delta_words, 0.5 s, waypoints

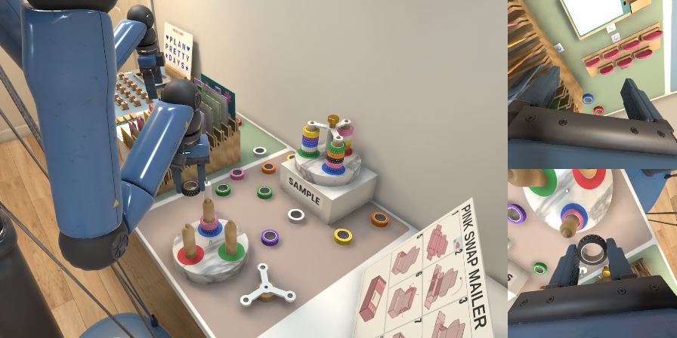R -142 557 707, 0 100 1, -98 0 -17, 43. L -318 525 1183, 4 100 8, -4 -8 100, 94. Base. Camera 1573, 1 58 81, 100 -1 0

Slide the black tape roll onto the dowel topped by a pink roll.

R right 40 down 1 near 18 tipright 1 close 4 L right 0 B500500500
